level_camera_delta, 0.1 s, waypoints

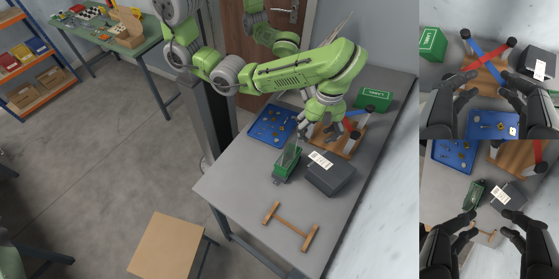R 223 564 412, 0 100 1, 98 0 -22, 43, tips 18 -29 146, 18 29 146, -18 29 146, -18 -29 146. L 317 642 628, 51 77 -39, -54 -7 -84, 39, tips 18 27 146, 18 -28 146, -18 -27 146, -18 27 147. Base. Camera 817, -14 78 61, 98 18 0

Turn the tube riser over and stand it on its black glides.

R496492488499504500501i500500500m500499500r500500500 L456526497483506473499t500500500i500500500m500500500r500500500 B501500500
